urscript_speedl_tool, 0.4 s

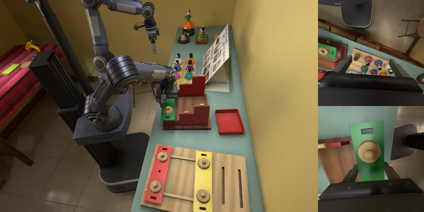R -36 757 719, -1 100 0, -100 -1 9, 73. L -104 589 1078, 0 100 0, -11 0 99, 110. Base. Camera 1670, -9 72 69, 99 12 0

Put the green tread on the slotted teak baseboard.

speedl(in_tool([-0.043, -0.044, 0.048, 0.00, 0.00, 0.00]), a=5) # right
rq_move(112) # right
speedl(in_tool([0.000, 0.000, 0.000, 0.00, 0.00, 0.00]), a=5) # left
rq_move(0) # left
set_base([0.000, 0.000, 0.000])
